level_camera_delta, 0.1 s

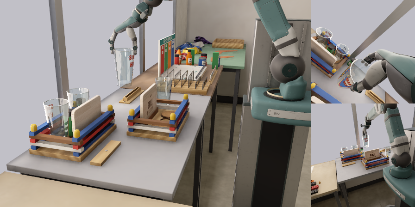R -124 193 1221, -1 100 0, -96 -1 27, 74, tips 15 3 125, 24 92 126, 6 92 125. Base. Camera 1312, 0 32 95, 100 -1 0

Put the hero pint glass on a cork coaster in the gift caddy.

R550499483500500499485t501531498i499484500m500484498 B500500500
